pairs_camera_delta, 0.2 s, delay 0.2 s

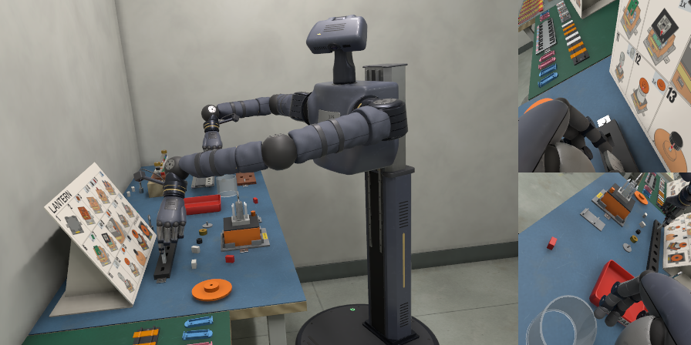R -160 -29 1829, 8 96 26, 9 25 -96, 30, tips 15 24 124, 23 69 125, 6 69 125, -10 40 66, -22 39 60. L -261 202 1249, -12 96 24, -9 -25 96, 8, tips 15 -30 125, 16 -62 125, 7 -44 74, -10 -40 66, -22 -39 59. Base. Camera 555, -9 -96 -26

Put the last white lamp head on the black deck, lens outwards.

R: position x=+0 y=+0 z=+0 grip=-1 thumb thumb_x=+0 thumb_y=+0 thumb_z=+0 index index_x=+1 index_y=-1 index_z=-1 middle middle_x=+0 middle_y=+0 middle_z=+0 ring ring_x=+0 ring_y=+0 ring_z=+0 little little_x=+0 little_y=+0 little_z=+0 | L: position x=-1 y=-13 z=-3 grip=-8 thumb thumb_x=+2 thumb_y=-16 thumb_z=-5 index index_x=+2 index_y=+13 index_z=-4 middle middle_x=+0 middle_y=+0 middle_z=-5 ring ring_x=+0 ring_y=+0 ring_z=-4 little little_x=+1 little_y=+0 little_z=-3 | base forward=+0 left=+0 turn_left=+0.0
